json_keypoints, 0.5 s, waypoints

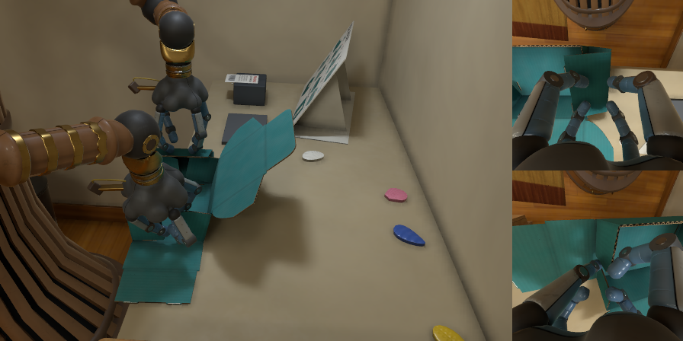R 449 -254 46, 7 29 -95, 72 65 25, 14, tips 0 0 179, 34 1 131, 0 34 132, -34 0 132. L 459 15 109, 0 -1 -100, -68 73 -1, 55, tips 0 38 179, 38 2 177, -1 -37 177, -39 0 179. Base. Camera 602 -1043 689, 4 85 -53, 100 -2 3
{"right": {"points": [440.0, -289.2, 160.2, 436.4, -265.2, 41.5, 460.7, -243.2, 50.0], "thumb": [0.0, 0.2, 178.7], "index": [33.6, 0.5, 131.3], "middle": [-0.2, 33.7, 131.7], "ring": [-34.1, 0.0, 132.5]}, "left": {"points": [459.3, 15.8, 228.5, 433.7, 42.1, 108.2, 484.9, -12.9, 108.8], "thumb": [0.0, 38.2, 178.6], "index": [37.5, 1.6, 177.0], "middle": [-1.4, -36.6, 177.1], "ring": [-39.2, -0.2, 178.8]}, "base": [0.0, 0.0, 0.000]}

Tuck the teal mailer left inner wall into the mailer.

{"right": {"points": [441.9, -288.6, 152.4, 424.0, -264.9, 34.8, 450.1, -241.7, 40.8], "thumb": [0.0, -0.8, 179.2], "index": [37.7, -1.5, 137.4], "middle": [0.1, 34.8, 132.1], "ring": [-34.1, 0.0, 132.4]}, "left": {"points": [459.3, 16.0, 217.6, 432.2, 45.3, 97.6, 486.4, -12.9, 97.5], "thumb": [0.0, 37.4, 178.2], "index": [40.5, -1.2, 180.1], "middle": [1.1, -41.1, 180.5], "ring": [-39.7, -0.3, 178.5]}, "base": [0.2, 0.1, 0.000]}
